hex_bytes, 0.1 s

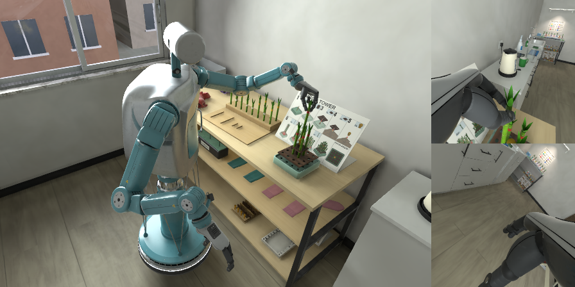R 26 822 523, -1 100 -1, 72 0 -69, 96, tips 15 -12 123, 21 106 124, 4 106 125. L 447 565 1107, -11 70 -70, -99 -1 14, 1, tips 16 -35 124, 16 -56 125, 6 -45 63. Base. Camera 879, 1 57 82, 100 -2 0

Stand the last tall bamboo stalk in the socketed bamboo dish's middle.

8008008008008008000008008008008008008008008008007F57F980F800800800FFF800800800800800800800800800800800800
